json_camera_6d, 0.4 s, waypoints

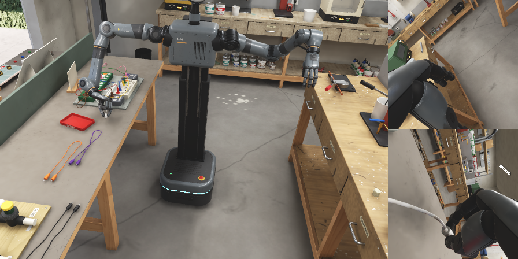R -519 -89 1857, 8 99 -12, 97 -10 -20, 0, tips 14 35 123, 25 58 124, 6 44 69, -13 40 61. L 584 -264 1671, -4 82 56, 14 -56 82, 96, tips 17 13 122, 29 -106 123, 6 -107 125, -18 -107 121. Base. Camera 1057, 5 -83 -56
{"right": {"position": [-0.519, -0.089, 1.857], "rotation": [0.211, 0.096, 0.973, 0.974, -0.105, -0.201], "gripper": 0.000, "thumb": [0.014, 0.035, 0.123], "index": [0.025, 0.058, 0.124], "middle": [0.006, 0.044, 0.069], "ring": [-0.013, 0.040, 0.061]}, "left": {"position": [0.584, -0.264, 1.671], "rotation": [-0.990, -0.113, 0.088, 0.137, -0.555, 0.821], "gripper": 0.096, "thumb": [0.017, 0.013, 0.122], "index": [0.029, -0.106, 0.123], "middle": [0.006, -0.107, 0.125], "ring": [-0.018, -0.107, 0.121]}, "base": [0.000, 0.000, 0.000]}

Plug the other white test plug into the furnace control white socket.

{"right": {"position": [-0.543, -0.189, 1.905], "rotation": [0.619, -0.026, 0.785, 0.786, 0.010, -0.619], "gripper": 0.000, "thumb": [0.018, 0.046, 0.119], "index": [0.024, 0.046, 0.120], "middle": [0.006, 0.044, 0.064], "ring": [-0.013, 0.042, 0.058]}, "left": {"position": [0.586, -0.264, 1.673], "rotation": [-0.990, -0.114, 0.087, 0.136, -0.553, 0.822], "gripper": 0.096, "thumb": [0.017, 0.013, 0.122], "index": [0.029, -0.106, 0.123], "middle": [0.006, -0.107, 0.125], "ring": [-0.018, -0.107, 0.121]}, "base": [0.000, 0.000, 0.000]}
